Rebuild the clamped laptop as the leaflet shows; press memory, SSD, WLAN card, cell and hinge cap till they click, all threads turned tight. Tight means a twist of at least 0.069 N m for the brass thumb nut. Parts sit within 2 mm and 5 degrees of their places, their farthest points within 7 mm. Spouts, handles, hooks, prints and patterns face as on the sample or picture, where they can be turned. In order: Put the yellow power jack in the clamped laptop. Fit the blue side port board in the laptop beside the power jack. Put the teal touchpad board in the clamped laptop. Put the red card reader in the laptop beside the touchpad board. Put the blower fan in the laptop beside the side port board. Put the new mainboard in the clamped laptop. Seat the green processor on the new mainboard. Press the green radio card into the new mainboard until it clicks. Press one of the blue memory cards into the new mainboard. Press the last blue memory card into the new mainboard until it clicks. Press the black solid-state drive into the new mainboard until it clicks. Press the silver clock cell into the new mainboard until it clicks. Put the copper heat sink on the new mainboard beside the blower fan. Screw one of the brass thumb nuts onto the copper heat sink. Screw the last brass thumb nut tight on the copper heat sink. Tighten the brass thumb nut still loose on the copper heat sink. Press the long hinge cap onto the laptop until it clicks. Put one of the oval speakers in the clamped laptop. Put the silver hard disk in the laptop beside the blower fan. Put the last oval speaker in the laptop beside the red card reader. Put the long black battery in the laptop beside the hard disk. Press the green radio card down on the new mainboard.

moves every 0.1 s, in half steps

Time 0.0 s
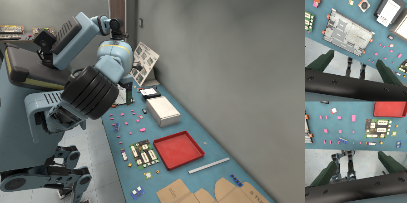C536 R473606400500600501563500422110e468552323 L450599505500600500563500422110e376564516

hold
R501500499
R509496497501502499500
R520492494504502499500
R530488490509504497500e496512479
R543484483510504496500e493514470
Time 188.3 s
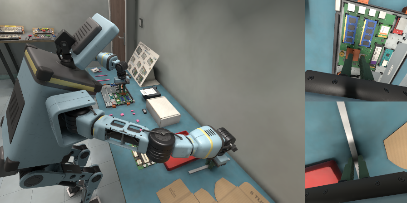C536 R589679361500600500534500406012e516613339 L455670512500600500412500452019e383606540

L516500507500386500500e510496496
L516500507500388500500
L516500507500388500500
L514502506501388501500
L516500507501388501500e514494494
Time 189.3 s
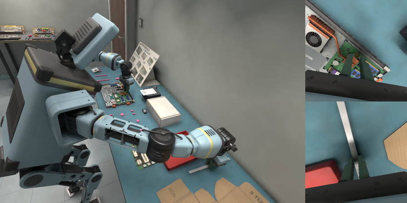C536 R589679361500600500534500406012e516613339 L463670515500600500584500446019e389606538

L504506501500388500500e506494497
L503508500500388500500
L500508500500388500500
L500508500500386500500e500502500
L500508500500388500500e500498500
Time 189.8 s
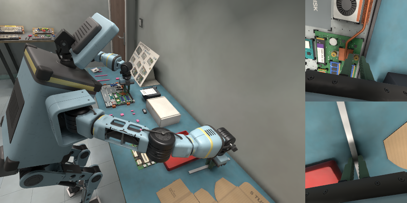C536 R589678361500600500534500406012e516613339 L464672515500600500589500546019e390606537

L500508500500404500500e500498500
L500506500500426500500
L500502500500458500500
hold
hold
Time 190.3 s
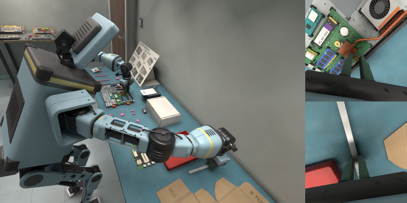C536 R589679361500600500534500406012e516613339 L464673515500600499560500580019e390606537

hold
hold
hold
L497500500
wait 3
L500500500500500500481
hold
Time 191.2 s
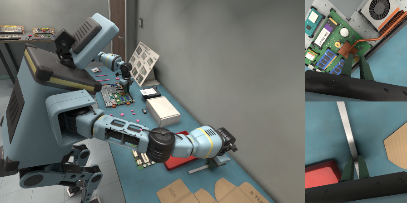C536 R589679361500600500534500406012e516613339 L463673515500600500560500580013e390606537

hold
hold
L499500499500526500500
L499500499500574500500
L499500499500608500500e500498500
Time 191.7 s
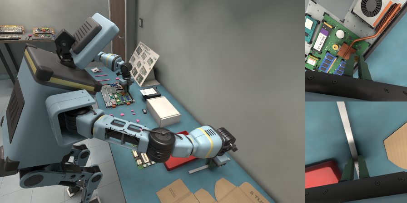C536 R589679361500600500534500406012e516613339 L463673516500600500577500563012e390607538

L499500499500620500500
L499500499500622500500
L497500497500624500500e500502500
L497500497500624500500
L497500497500624500500
